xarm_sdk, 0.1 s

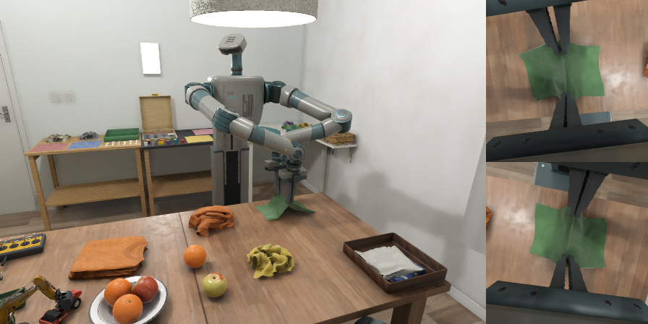R 541 127 82, -11 0 -99, -6 100 1, 8. L 422 122 81, 13 1 -99, 6 -100 0, 3. Base. Camera 1722 -469 712, -91 28 -32, 29 96 0
right.set_servo_cartesian([540.6, 127.2, 82.0, 179.7, -6.5, -176.8])
right.set_gripper_position(53)
left.set_servo_cartesian([421.9, 121.7, 80.9, -179.9, -7.3, 3.4])
left.set_gripper_position(18)
base.move(0.0, 0.0, 0.0)

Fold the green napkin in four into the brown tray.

right.set_servo_cartesian([541.4, 126.3, 91.0, 179.7, -6.6, -176.7])
right.set_gripper_position(38)
left.set_servo_cartesian([421.7, 121.6, 90.0, -179.8, -7.1, 3.4])
left.set_gripper_position(29)
base.move(-0.1, 0.0, 0.0)
